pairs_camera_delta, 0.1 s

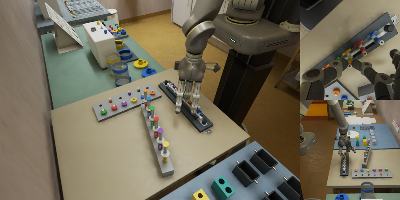R 162 -29 748, 3 70 71, -21 70 -68, 7, tips 0 -16 176, 30 96 176, 0 14 178, -30 108 171. Base. Camera 599, -4 -71 -70

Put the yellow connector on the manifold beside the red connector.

position x=+1 y=+3 z=+4 grip=-7 thumb thumb_x=+0 thumb_y=+7 thumb_z=-2 index index_x=+0 index_y=+0 index_z=+0 middle middle_x=+0 middle_y=-11 middle_z=-4 ring ring_x=+0 ring_y=+0 ring_z=+0 | base forward=+0 left=+0 turn_left=+0.0
